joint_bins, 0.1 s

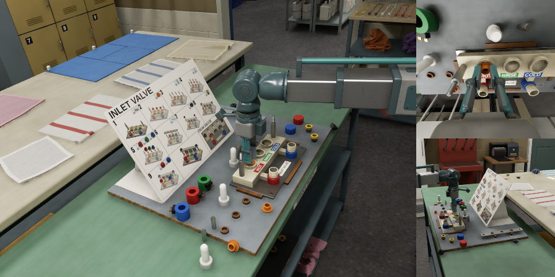R joints -15 89 97 97 0 -89 16, 681 174 82, 0 0 -100, -1 -100 0, 18. Torso joints 632. Camera 288 939 709, 48 -69 -54, -85 -52 -9

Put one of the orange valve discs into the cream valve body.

128 127 128 128 128 129 128 29 128
